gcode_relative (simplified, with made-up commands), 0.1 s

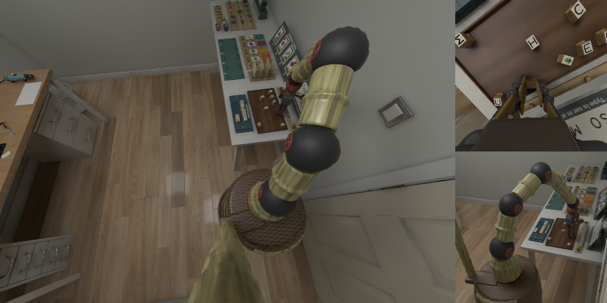R 542 -309 36, 1 0 -100, 83 -56 1, 22. Base. Camera 33 173 869, 36 -9 -93, -25 -97 0

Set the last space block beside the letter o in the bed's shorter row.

G91 G1 X0.2 Y0.1 Z4.0 A0.1 B0.1 C0.0 S16.3
